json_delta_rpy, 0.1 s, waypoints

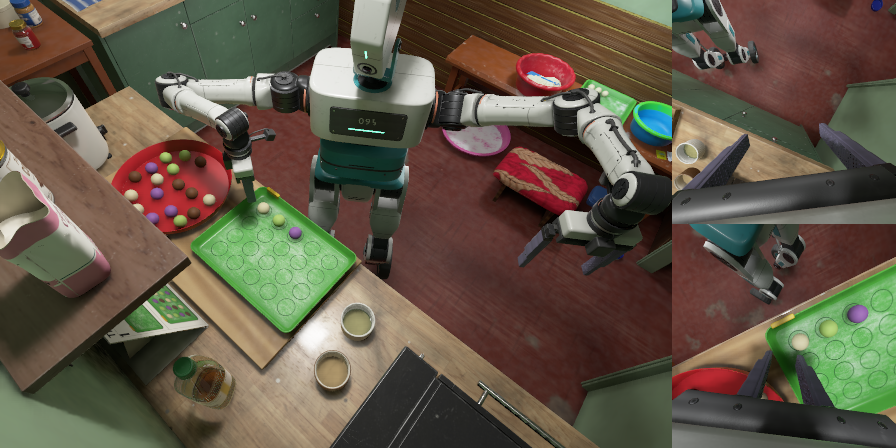R 284 -315 104, 1 1 -100, 93 38 1, 44. L 499 441 271, 0 0 -100, 0 100 0, 128. Base. Camera 918 -14 989, -53 -4 -85, -12 99 4

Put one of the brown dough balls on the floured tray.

{"right": {"position": {"x": -27.9, "y": -44.3, "z": 0.0}, "rotation": {"roll": -0.5, "pitch": 0.2, "yaw": -0.2}}, "left": {"position": {"x": 0.4, "y": 0.3, "z": 0.1}, "rotation": {"roll": 0.1, "pitch": 0.0, "yaw": 0.0}}, "base": {"forward": 0.6, "left": 0.1, "turn_left": 0.0}}
